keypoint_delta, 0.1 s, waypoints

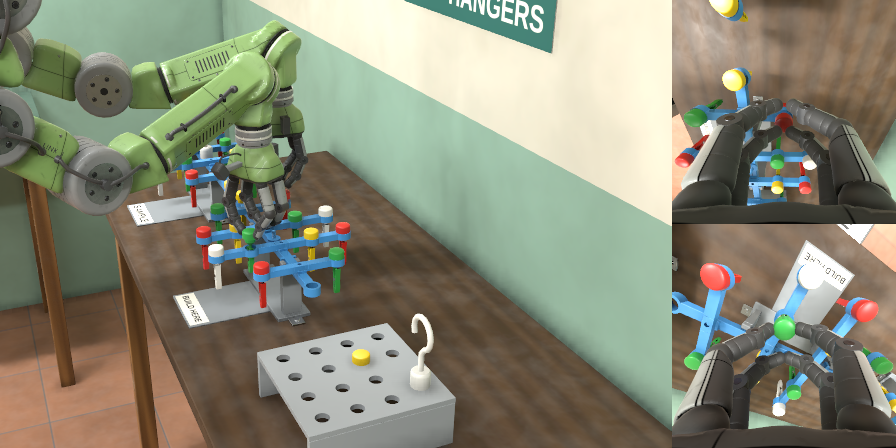R -135 609 1333, 0 100 0, -79 0 61, 19, tips 19 -16 146, 18 19 146, -18 6 142, -18 -6 142. L -109 603 1538, 0 100 0, 92 0 39, 3, tips 18 9 147, 18 -9 147, -18 -9 147, -18 10 146. Base. Camera 1584, 0 41 91, 100 0 0

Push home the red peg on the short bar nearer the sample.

R499514500490500509514500491t500515494i500480492m500492496r500508496 L499510501498500496506500500i500500500m500500499r500500501 B500500500
